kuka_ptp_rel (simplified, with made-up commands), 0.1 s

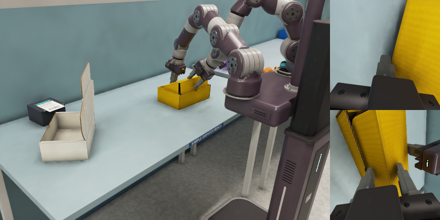R joints -39 18 38 107 -125 28 68, 451 16 120, 64 3 -76, 76 2 65, 48. L joints -19 64 -8 78 -8 34 -63, 596 20 73, 23 0 -97, -97 -2 -23, 0. Torso joints 705. Base. Camera -487 1075 601, 67 -62 -42, -67 -74 3

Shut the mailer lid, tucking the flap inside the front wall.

R: PTP_REL {A1 -0.53, A2 -0.01, A3 0.98, A4 -0.11, A5 -0.58, A6 0.62, A7 1.25}
R: GRIP(47.7)
